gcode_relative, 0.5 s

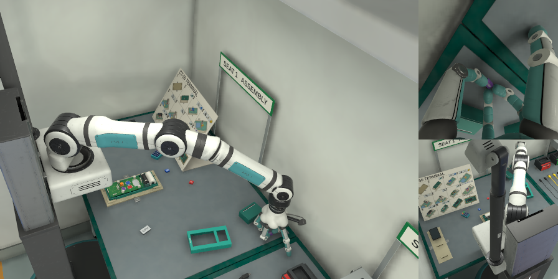R 656 -422 6, 0 0 -100, -98 21 0, 15, tips 0 -15 132, 100 -33 139, 9 13 132, -9 12 132, -103 -33 138. Base. Camera -34 -1048 1182, 40 66 -64, 88 -47 7

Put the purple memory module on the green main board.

G91 G1 X-6.1 Y7.0 Z48.0 A0.1 B0.1 C5.8 S10.8
M100 (index) -1.3 0.1 1.1
M100 (little) 0.2 0.4 0.5
